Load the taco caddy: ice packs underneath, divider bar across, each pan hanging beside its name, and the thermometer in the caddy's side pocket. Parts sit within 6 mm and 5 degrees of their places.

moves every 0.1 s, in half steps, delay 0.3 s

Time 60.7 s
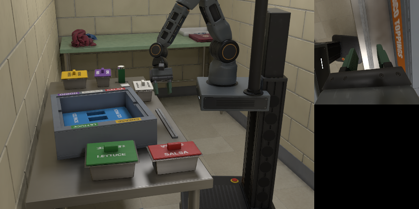C520 R507626634510589456403499477050e550512673

R509568471
R508554475
R504542480
R501530486500500500500
R503520490
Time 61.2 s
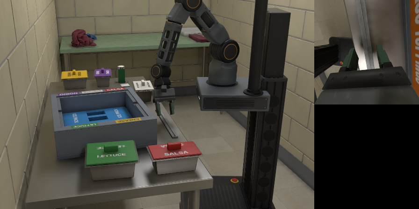C520 R509647625510589456403500476050e534524662

R503510494
hold
hold
hold
R500500500500500500460
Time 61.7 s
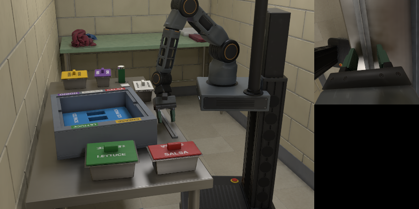C520 R510653622510589456403500476050e530529657

R500500500500500500460
R500500500500500500460
hold
R500500500500500500460
R500500500500500500462
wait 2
R500488500
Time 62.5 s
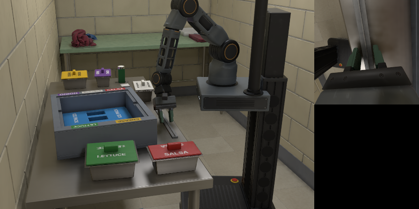C520 R510653622510589456403499476029e530529657

R500468500
R496444500
R494426499500504500500
R486412497500508500500
R477402492500514500500
